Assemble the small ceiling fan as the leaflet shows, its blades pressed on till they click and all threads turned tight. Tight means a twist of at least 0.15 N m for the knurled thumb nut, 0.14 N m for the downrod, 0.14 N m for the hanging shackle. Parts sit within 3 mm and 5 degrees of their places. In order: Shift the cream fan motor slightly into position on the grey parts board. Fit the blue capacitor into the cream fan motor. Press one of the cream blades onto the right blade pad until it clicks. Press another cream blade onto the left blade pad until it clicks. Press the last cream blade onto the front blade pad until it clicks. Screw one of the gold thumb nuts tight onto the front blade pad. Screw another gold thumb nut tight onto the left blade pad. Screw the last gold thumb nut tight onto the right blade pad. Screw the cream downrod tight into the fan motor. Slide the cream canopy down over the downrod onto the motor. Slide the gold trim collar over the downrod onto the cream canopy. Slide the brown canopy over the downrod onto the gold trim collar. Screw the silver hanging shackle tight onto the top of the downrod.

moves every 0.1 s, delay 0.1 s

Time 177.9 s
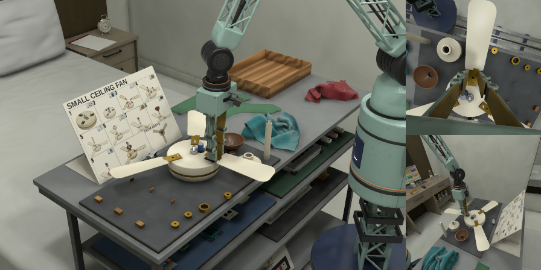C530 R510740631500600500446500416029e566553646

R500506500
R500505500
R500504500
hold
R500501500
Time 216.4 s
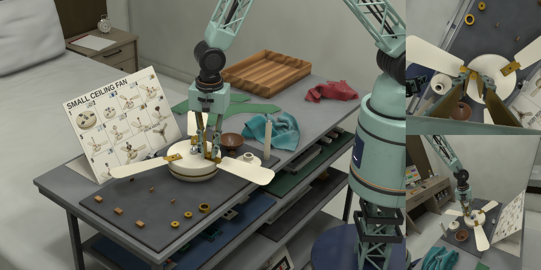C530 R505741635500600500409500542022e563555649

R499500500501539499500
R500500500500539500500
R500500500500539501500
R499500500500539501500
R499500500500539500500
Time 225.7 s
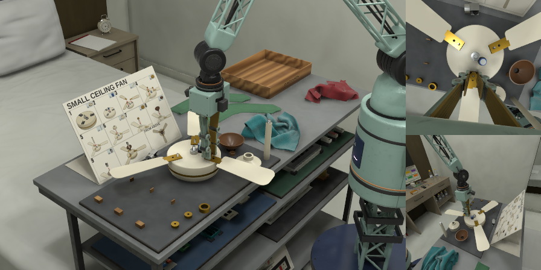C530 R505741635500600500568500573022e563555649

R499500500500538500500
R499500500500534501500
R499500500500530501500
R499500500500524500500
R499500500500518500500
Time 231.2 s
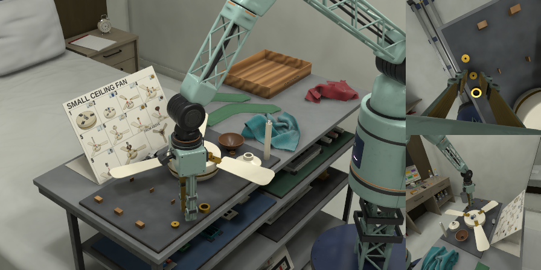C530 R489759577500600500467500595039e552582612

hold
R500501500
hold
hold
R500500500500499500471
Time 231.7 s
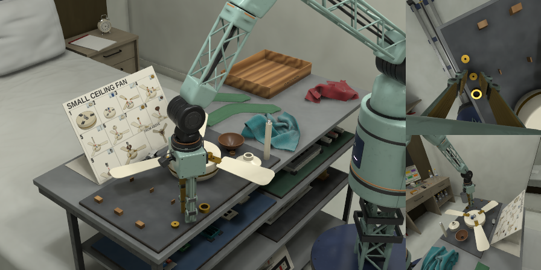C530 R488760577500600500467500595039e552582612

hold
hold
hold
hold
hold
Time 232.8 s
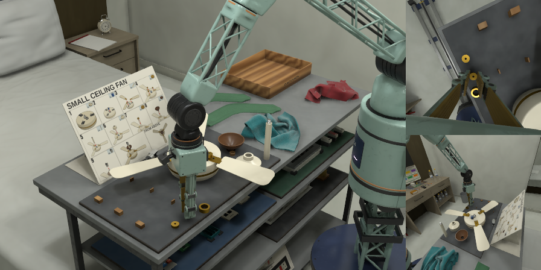C530 R488756577500600500465500594023e554580613

R499482509501486500500
R498482516501477500500
R497482520500470499500
R496483524500467499500
R495485525501466500500
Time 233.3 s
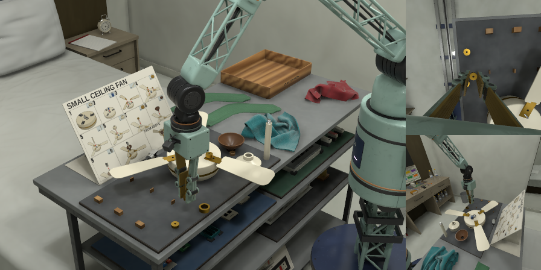C530 R487747586500600499427500568023e556572620

R496485525501464500500
R496486525501464500500
R496487525501464499500
R496488526501464500500
R495489527501464500500
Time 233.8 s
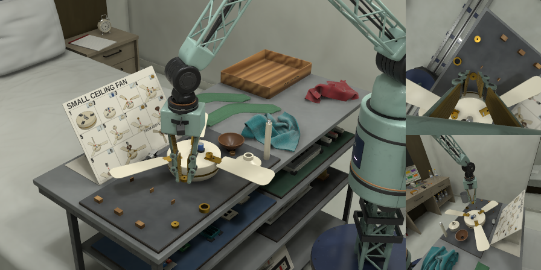C530 R485739600500600499400500506023e558566630

R495489527501464500500
R495490528501464500500
R496492528501464500500
R496493528501465500500
R496494528501465500500
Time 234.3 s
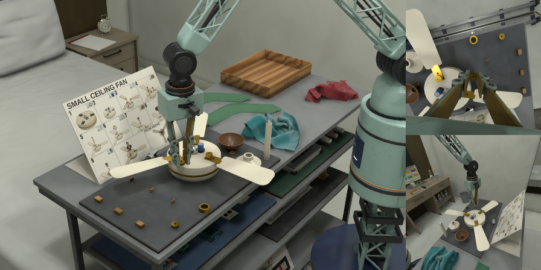C530 R482734615500600499420499441023e558562640

R495495528501464500500
R495496528501464500500
R495498528501465500500
R495501527501467500500
R496504523501472500500
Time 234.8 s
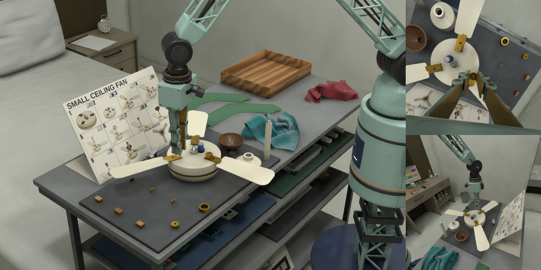C530 R479733630500600499474499403023e557561649

R497507516501480500500
R499508510501488500500
R499508504501494500500
R500506501
R500503500
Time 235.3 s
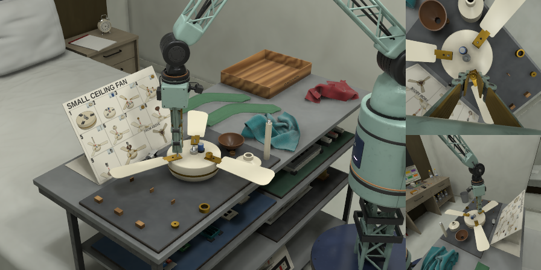C530 R478736636500600500496500400023e554563651

R500501500500500501500
hold
hold
hold
R500501500
R500503500
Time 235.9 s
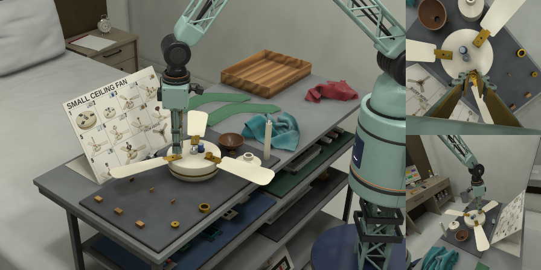C530 R478737636499600500496500400023e554563651

R500504500
R500505500
R500505500
R500505500
R500504500
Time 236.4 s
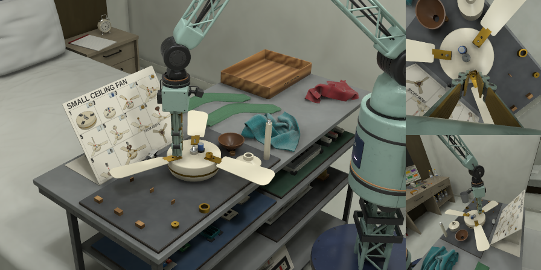C530 R478740636500600500496500400023e553565651

R500504500
R500503500
R500500500
hold
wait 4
R500500500500517500500
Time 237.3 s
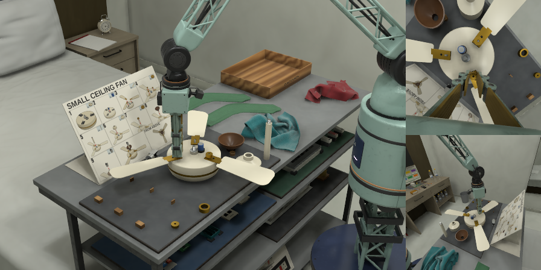C530 R478740635499600500496500400022e552565651

R500500500500534500500
R500500499500539500500
R500500499500539500500
R500500499500540500500
R500500500500540500500
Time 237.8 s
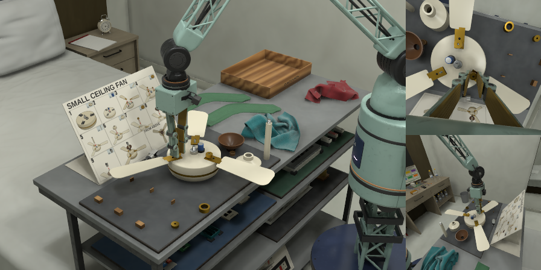C530 R478740635500600500431500427022e552565651

R500500500500540500500
R500500500500540500500
R500500499500540500500
R500500499500540500500
R499500500500540501500
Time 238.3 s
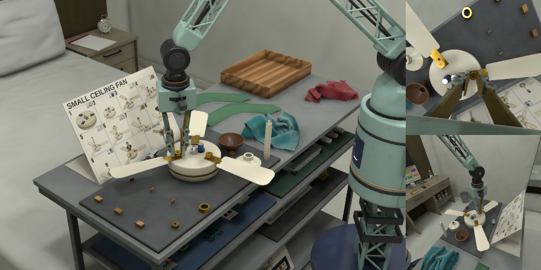C530 R478740635500600501400500496022e552566651

R499500500500540501500
R499500500500539501500
R499500500500540501500
R499500500500540501500
R499500500500540501500
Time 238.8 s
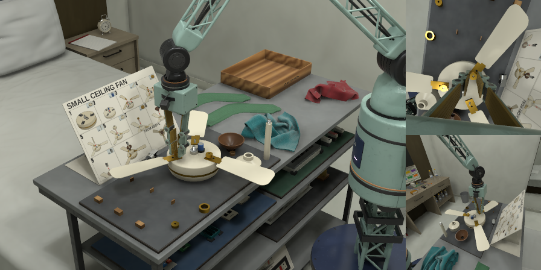C530 R478741635500600501426500567022e552566651

R499500500500540501500
R499500500500540501500
R499500500500539501500
R499500500500540501500
R499500500500540501500
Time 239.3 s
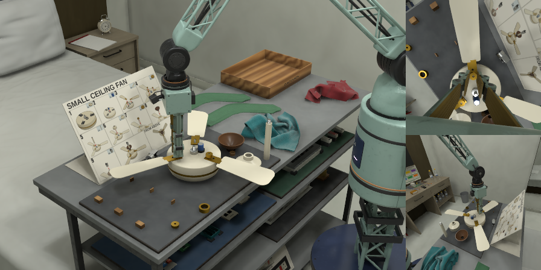C530 R478741635500600500493500600022e552566651

R499500500500540501500
R499500500500539501500
R499500500500539500500
R500500500500540500500
R500500500500540501500
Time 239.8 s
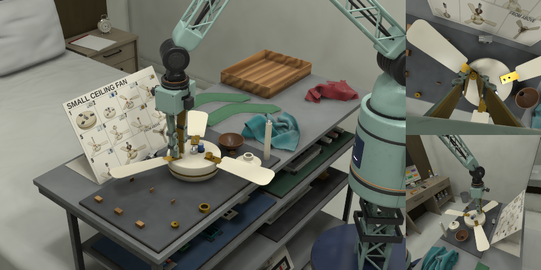C530 R478741636500600500564499577022e552566651

R500500500500540501500
R500500500500540500500
R500500500499540500500
R500500500500539501500
R500500500500540500500
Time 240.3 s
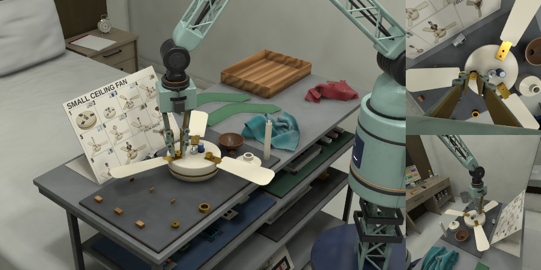C530 R478741636500600501599500510022e552566651

R500500500500540501500
R500500500499540501500
R500500500500540501500
R500500500500540500500
R500500500500539500500
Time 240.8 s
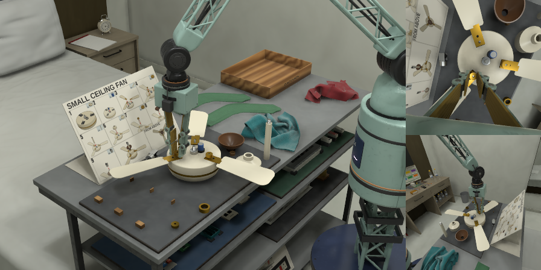C530 R478741636500600501578501438022e552565651

R500500500499540500500
R500500500500536500510
R500500500500520500500
hold
hold
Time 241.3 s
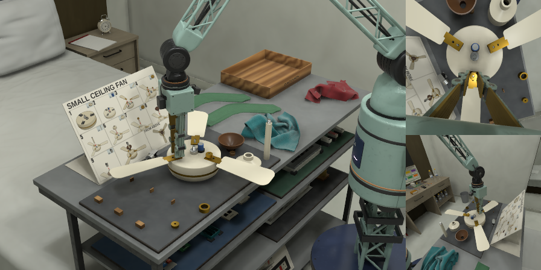C530 R478741636500600501540501408032e552566651

R500500500500495500500
R500500500500480500500
R500500500500466500500
R500500500500461500500
R500500499500461500500
